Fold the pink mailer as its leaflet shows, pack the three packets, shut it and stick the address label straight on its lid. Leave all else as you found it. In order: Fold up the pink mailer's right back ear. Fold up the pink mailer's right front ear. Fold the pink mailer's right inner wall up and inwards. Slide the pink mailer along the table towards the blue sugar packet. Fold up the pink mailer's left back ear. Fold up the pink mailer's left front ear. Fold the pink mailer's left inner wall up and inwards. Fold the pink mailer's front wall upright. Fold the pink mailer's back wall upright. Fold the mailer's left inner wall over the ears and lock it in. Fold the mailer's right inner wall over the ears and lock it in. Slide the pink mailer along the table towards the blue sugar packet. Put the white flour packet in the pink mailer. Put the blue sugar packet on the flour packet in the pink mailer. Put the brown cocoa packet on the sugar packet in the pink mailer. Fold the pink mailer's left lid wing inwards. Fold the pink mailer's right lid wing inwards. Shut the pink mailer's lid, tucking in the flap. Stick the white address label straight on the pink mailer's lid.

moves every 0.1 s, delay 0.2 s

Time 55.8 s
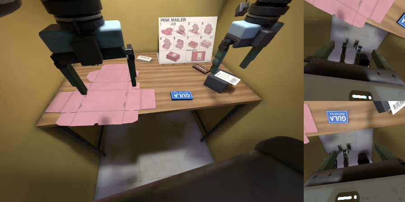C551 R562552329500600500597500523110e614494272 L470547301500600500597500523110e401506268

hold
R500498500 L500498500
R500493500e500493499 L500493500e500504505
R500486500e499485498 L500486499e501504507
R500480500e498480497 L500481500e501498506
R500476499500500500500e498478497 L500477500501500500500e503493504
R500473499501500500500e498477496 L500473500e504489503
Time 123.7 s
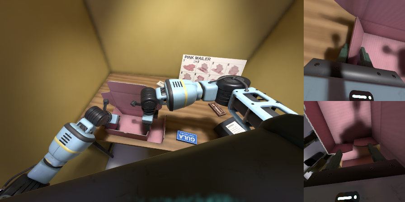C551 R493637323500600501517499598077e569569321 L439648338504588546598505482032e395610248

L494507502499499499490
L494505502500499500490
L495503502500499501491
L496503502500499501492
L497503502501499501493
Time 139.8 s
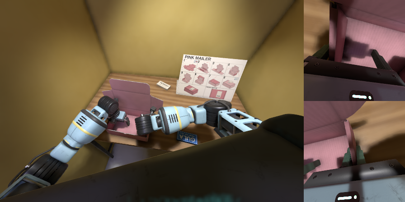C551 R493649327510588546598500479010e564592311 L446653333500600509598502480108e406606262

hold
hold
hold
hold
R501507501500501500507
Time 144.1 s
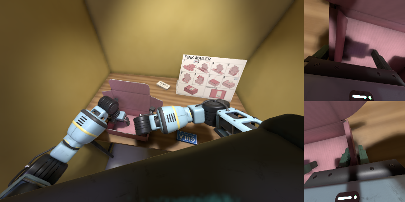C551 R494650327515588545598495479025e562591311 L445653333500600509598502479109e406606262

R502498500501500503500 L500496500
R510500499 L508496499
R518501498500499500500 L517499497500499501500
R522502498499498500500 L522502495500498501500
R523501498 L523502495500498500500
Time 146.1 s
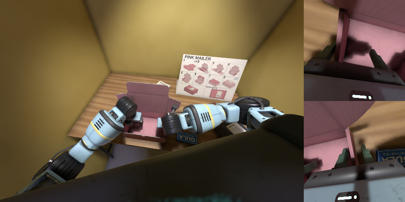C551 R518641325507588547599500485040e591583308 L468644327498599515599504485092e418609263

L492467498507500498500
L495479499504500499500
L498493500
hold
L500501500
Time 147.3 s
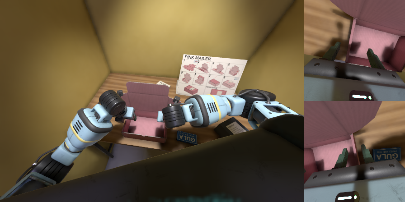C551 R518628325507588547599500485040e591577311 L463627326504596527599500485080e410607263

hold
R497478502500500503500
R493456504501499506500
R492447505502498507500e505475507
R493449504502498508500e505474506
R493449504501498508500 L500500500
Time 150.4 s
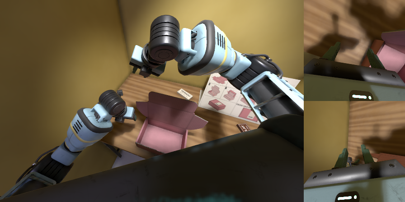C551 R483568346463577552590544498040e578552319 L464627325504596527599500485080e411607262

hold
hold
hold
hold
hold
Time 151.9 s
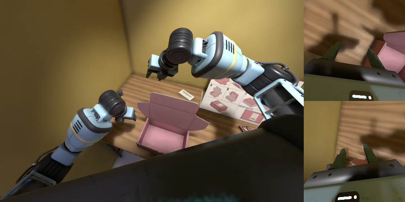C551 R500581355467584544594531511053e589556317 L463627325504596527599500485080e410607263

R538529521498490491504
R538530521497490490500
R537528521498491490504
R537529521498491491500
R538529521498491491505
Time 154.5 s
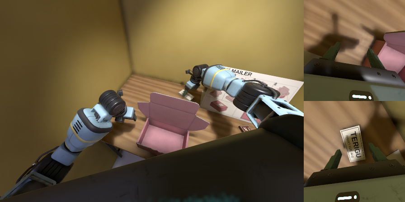C551 R567647392493599511578499563081e588573314 L463627325504596527599501485080e410607263

hold
hold
R500500500500500500497
hold
hold
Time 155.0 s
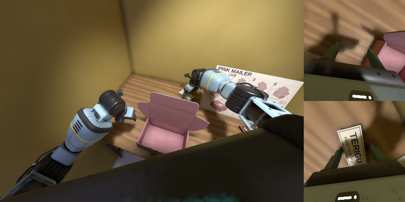C551 R567653392491599510577500564081e584576314 L463627325504596527599500485080e410607263

R500500500500500500497
hold
R500500500500500499497
hold
R500499500500500500497
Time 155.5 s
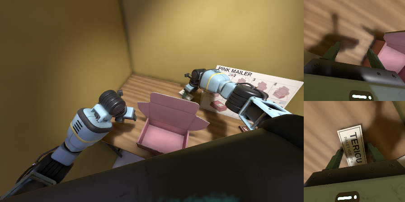C551 R567653392491599510577500564072e584576314 L463627325504596527599500485080e410607263

hold
R500500500500500500497
hold
R500500500500500500497
hold
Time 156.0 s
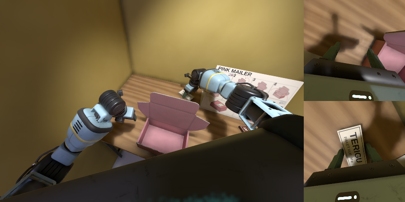C551 R567653392492599510577500564066e584576314 L463627325504596527599500485080e410607263

R500500500500500500497
hold
R500500500500500500497
hold
R500500500500500500497
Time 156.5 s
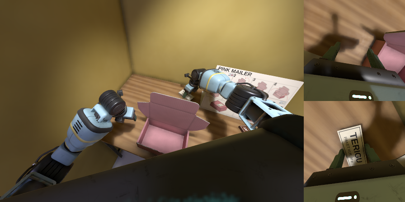C551 R567653392492599510577500564058e584576314 L463627325504596527599500485080e410607263

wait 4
R500487500502500500500e515491498
R500473500504500500500e528484495
R501460500508501500500
R499454499512500500500
R492452498512500500500
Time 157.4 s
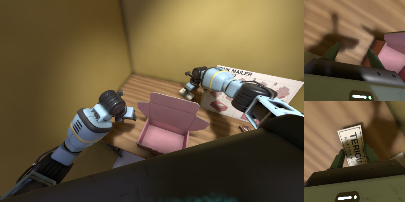C551 R567647392492599513577498564057e590572313 L464626325504596527599500485080e410607263

R484456495510500500500
R475461493507499501500
R468464491504499502500
R464467490502499503500
R462467490502499503500e494488506
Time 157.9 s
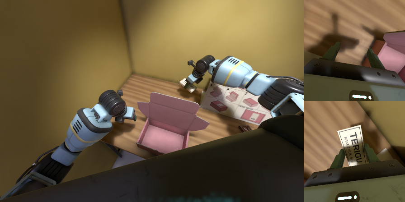C551 R560623390492594532577486562057e605563307 L464626325504596527599500485080e410607263

R461467490502500502500e491487508
R461467490502500502500e488489509
R461469489502499502500e487491509
R461467490503499503500
R461468489503499503500
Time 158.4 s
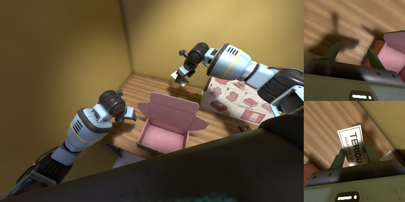C551 R540605385488593536577486562057e601558311 L464627325504596527599500485080e410607263

R462468490503499502500
R462467490502499502500
R461467489502499502500
R461468490503500502500e476484510
R461468490503500503500
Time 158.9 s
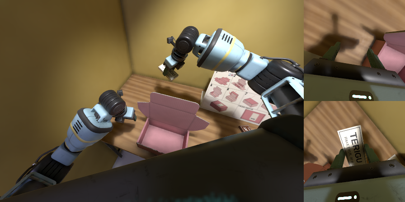C551 R519587380483590541577486562057e592552316 L463627325504596527599501485080e410607263

R462467490502499503500
R464468490502499502500
R476480493
R491493498501500501500
hold
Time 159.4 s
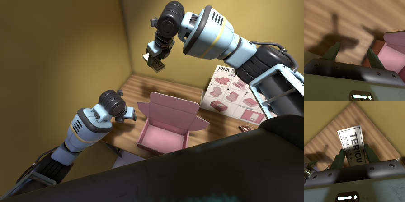C551 R498569374479587545577487562057e577544321 L463626325504596527599501485080e410607263

R502500500
hold
hold
B493501497
B481503493
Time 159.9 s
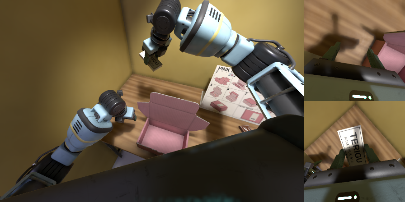C551 R495567374478586545577487562057e576543322 L463626325504596527599500485080e410607263

B467506487
B455508483
B446510480
B442510478
B442510477
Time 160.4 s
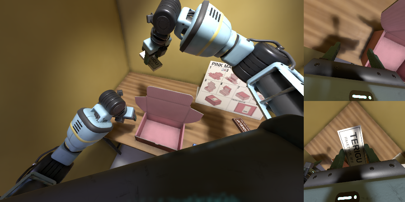C551 R495568374478587545577487562057e576543321 L464627325504596527599500485080e410607262

B444510478
B451509481
B461507485
B474505489
B487503494
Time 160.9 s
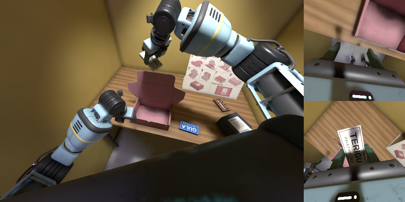C551 R495567374478586546577487562057e576543322 L463626326503596527599501485080e410607264

hold
hold
hold
hold
hold
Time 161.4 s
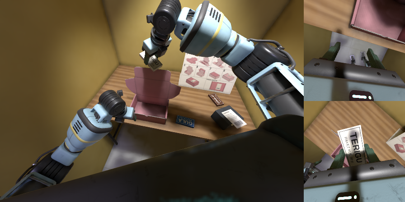C551 R495568374478586545577487562057e576543321 L464626325504596527599500485080e410607263

hold
hold
R497500480499495497500
R495501460498491494500
R495511460499489493500
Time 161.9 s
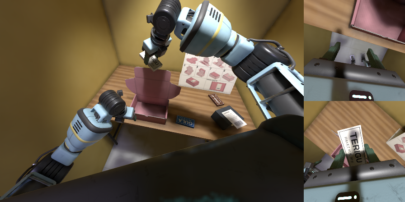C551 R495567374478586545577487562057e576543322 L463626325504596527599500485080e410607263

R497525472498489493500
R498536484497489492500
R499541490498489492500e500513500
R499545493498489493500
R499547494498489493500
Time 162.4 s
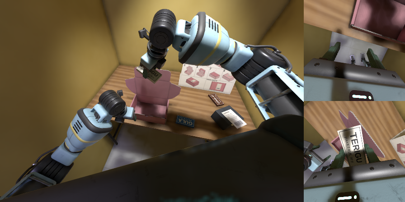C551 R493577357482591538561480576057e577547322 L464626325504596527599500485080e410607263

R499549495498489493500
R499550496498489493500
R500550496498489493500
R500549496498489493500e494516499
R500548496498489493500e492515499
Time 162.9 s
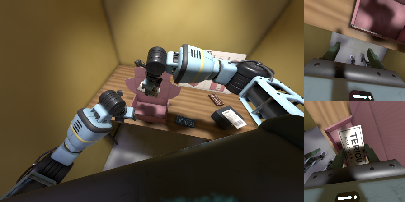C551 R493603354487594531541476588057e575557321 L463626325504596527599500485080e410607263

R500545496498490494500e491516498
R499528497499493496500
R500509499
hold
hold
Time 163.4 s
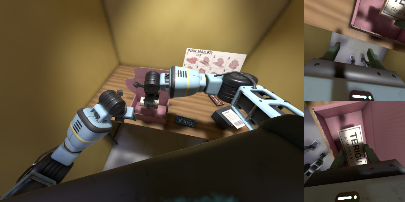C551 R493627352493596526521476595057e572566320 L464626325504596527599500485080e410607263

hold
hold
hold
R500499501
hold
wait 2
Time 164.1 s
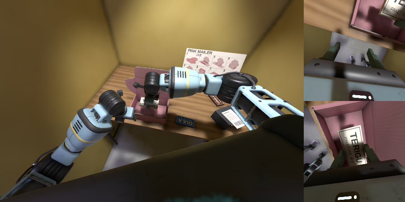C551 R493627352493596526521476595057e572566320 L463626325504596527599500485080e410607263

R500520501495501501500
R501541502491501502500
R502548503490500502500
R501543504491500502500
R500534502494500502500
R500524500497500501515
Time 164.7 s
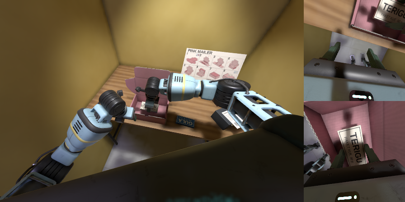C551 R493641353491598516522487597057e570573318 L463627325504596527599500485080e410607263

R501512500
R500504500
hold
R500500500
hold
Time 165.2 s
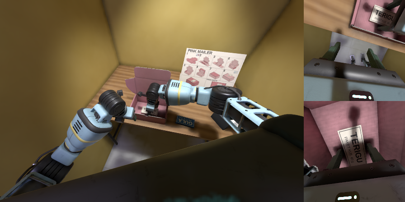C551 R493652354489599510522493597072e567579317 L463626325504596527599500485080e410607263

hold
R500479499503500500503e506487505 L491484509502500500500e486483511
R500457497506500499505 L483467519504500501500e472465521
R500449497508500498500 L479459523505500501500e469455523
R503454495509500497504 L479462521504500501500e472456518
R512461493508501498500 L479461521505499501500e480463514
R523470490505502499503 L480461522505499501500e488473510
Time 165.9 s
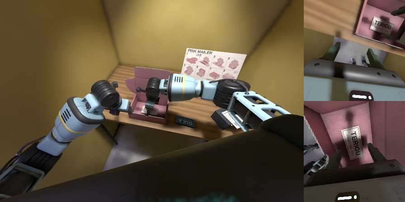C551 R493638353491598517522485596077e571571319 L458615332503595532599502485080e401595270

R539484487501502499500 L481462521504500501500
R549494485499503499500 L480461521505500501500
R549502484498503499500 L480462521505500501500
R544505486498503499500 L480462522505500501500
R543508487498503499500 L480461522505500501500
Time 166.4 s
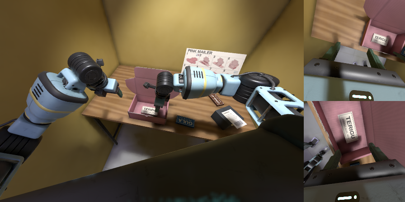C551 R509624347494597525525477594084e587564316 L447594344501592540599505486080e394579276

R545509486498503499500 L480461522505500501500
R547510485498503499500e539494475 L480462521505500501500
R548509485499503499500e538492473 L482464519504499501500
R547509485499503499500 L489478512
R544509486498503499500 L496493504501500500500
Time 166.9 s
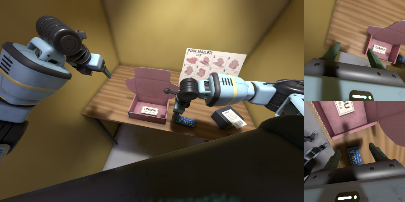C551 R534628339497597522530480593084e609563304 L436573356499588548599508486080e393566280

R527505492
hold
R500500500
hold
hold
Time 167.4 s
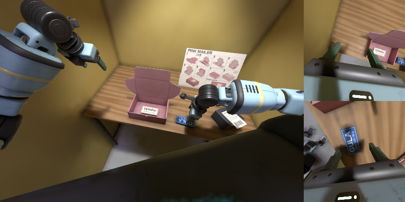C551 R551631333498598521533481592084e622560293 L433567359499587550599509487080e393562281

hold
L501499501
hold
hold
hold
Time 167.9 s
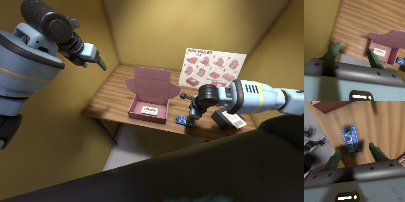C551 R551631333499598521533481592084e622560293 L433567359499587550599509487080e393562281

R500518500494500502500
R501536500488500503497
R501541500487499503500
R501536501490499503500
R501528500494500502500
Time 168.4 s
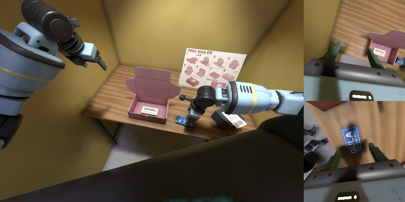C551 R551637333497599515534487593082e620563294 L433567359499587550599509487080e393562281

R500520499
R500511500e497501502
R500504500
hold
R500500500500500500497
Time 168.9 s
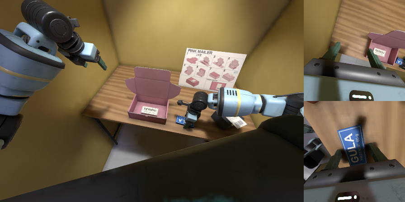C551 R552653333493600502533501594081e617568296 L433567359499587550599509487080e393562281

hold
hold
R500500500
hold
R500500500500500500497
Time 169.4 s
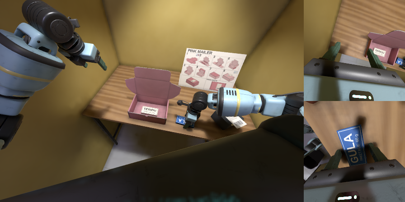C551 R552653333493600502533500594081e617567296 L433567359499587550599509487080e393562281

hold
R500500500500500500497
hold
R500500500500500500497
hold
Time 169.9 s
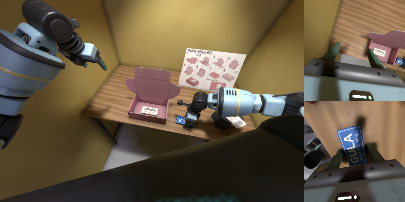C551 R552653333493600502533500594072e617567296 L433567359499587550599509487080e393562281

R500500500500500500497
hold
R500500500500500500497
hold
R500500500500500500497
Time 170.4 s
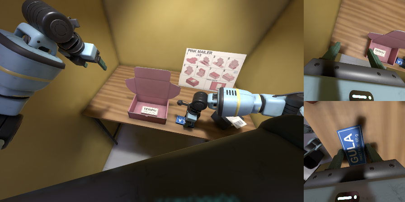C551 R552653333493600502533500594063e617567296 L433567359499587550599509487080e393562281

hold
R500500500500500500497
hold
R500500500500500500497
hold
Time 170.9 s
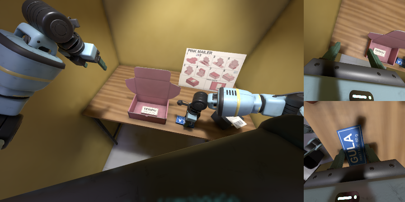C551 R552653333493600502533500594057e617567296 L433567359499587550599509487080e393562281

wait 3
R500486500502500500500
R500471500505500500500
R499459500509500501500
R497454500512500501500
R489457503512499501500
R479466507509499500500
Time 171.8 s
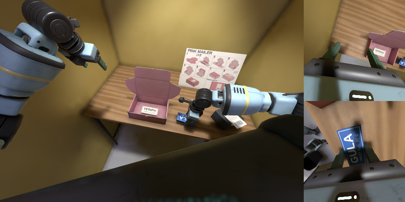C551 R551642333493599510533493594057e620563293 L433567359499587550599509487080e393562281

R467478511505498499500
R457486514502498498500e466502533
R453492514500498498500e458503536
R451494515501497498500e455504533
R451498515501497498500e452506530
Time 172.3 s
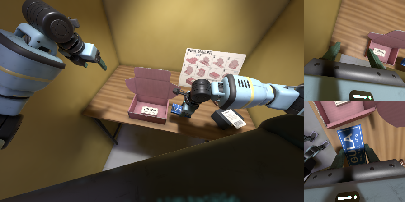C551 R538626338493597523531480593057e614561301 L433567359499587550599509487080e393562281

R451499516501498498500e451504526
R451502515500498498500
R451503515501497498500
R450505515501497498500
R454506514501498498500
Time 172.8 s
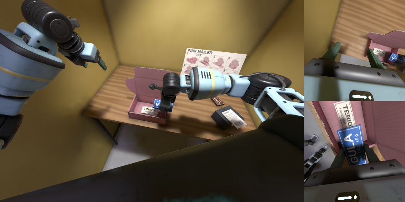C551 R511624346496597524526478594057e588563316 L433567359499587550599509487080e393562281

R472503509
R491501503
hold
hold
hold
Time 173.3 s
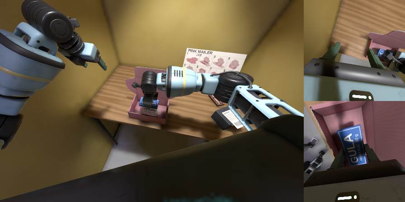C551 R493627352499597525522476595057e569565321 L433567359499587550599509487080e394562281

hold
hold
hold
hold
R500519502495500501500
R501537503490500502500
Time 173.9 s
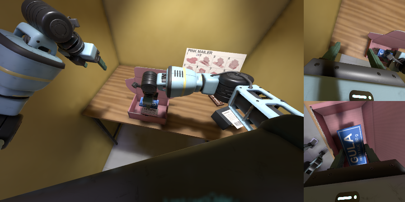C551 R493627352498597525522476595057e569565321 L433567359499587550599509487080e393562281

R502541503490499502500e494518496
R501534504492500502500e493513496
R500528502495500501500
R500521501497500501515
R501512500
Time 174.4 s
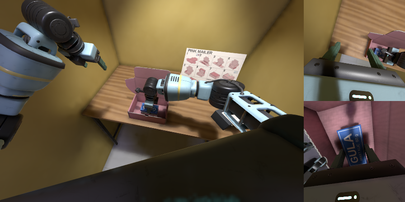C551 R493644354495599510523491597057e566573319 L433567359499587550599509487080e393562281

hold
R500500500
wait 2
R499477498504500499503
R500455496507500498506
R505449495511500498500
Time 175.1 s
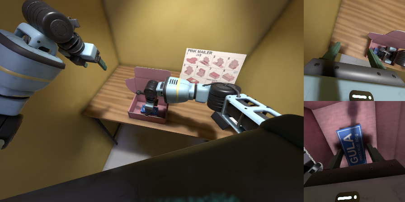C551 R493648354495599508522493597072e565576318 L433567359499587550599509487080e393562281

R511458491512502497500e517477504
R524473486508506498500e526484500 L500500500
R536486482502510501504e537493495
R545495480499512502500e544498489
R549497480499512502500e546498485
